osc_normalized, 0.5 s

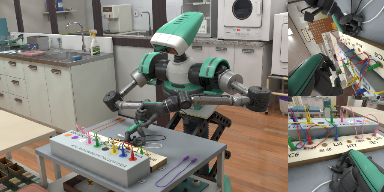R 529 33 -4, 29 45 -85, 84 -55 0, 8, tips 18 31 106, 18 64 107, 6 43 74, -10 40 66, -21 39 60. L 621 137 164, 87 -23 -43, 25 97 0, 12, tips 17 -28 106, 17 -66 108, 6 -43 74, -10 -40 66, -22 -40 59. Base. Camera 1573 1043 676, -71 -64 -28, -66 75 -5

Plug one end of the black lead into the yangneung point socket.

[0.000, 0.000, 0.000, 0.000, 0.000, 0.000, 1.00, -0.004, 0.033, 0.002, 0.004, -0.042, -0.001, 0.000, 0.000, 0.000, 0.000, 0.000, 0.000, 0.000, 0.000, 0.000, 0.000, 0.000, 0.000, 0.000, 0.000, 0.000, 0.76, 0.000, 0.000, 0.000, 0.000, 0.000, 0.000, 0.000, 0.000, 0.000, 0.000, 0.000, 0.000, 0.000, 0.000, 0.000, 0.000, 0.000, 0.000]
